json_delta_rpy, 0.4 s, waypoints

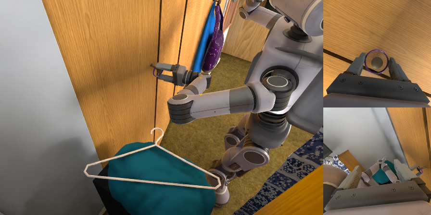R 272 -2 1371, 20 98 -7, 91 -21 -35, 94. L 512 186 1033, 98 16 -10, 6 25 97, 67. Camera 126 854 1642, 32 -59 -74, -85 -53 5

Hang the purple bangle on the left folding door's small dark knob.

{"right": {"position": {"x": -0.2, "y": 0.1, "z": 0.1}}, "left": {"position": {"x": 17.5, "y": -3.8, "z": -18.2}, "rotation": {"roll": 0.0, "pitch": 0.0, "yaw": -0.5}, "grip": 1.00}}
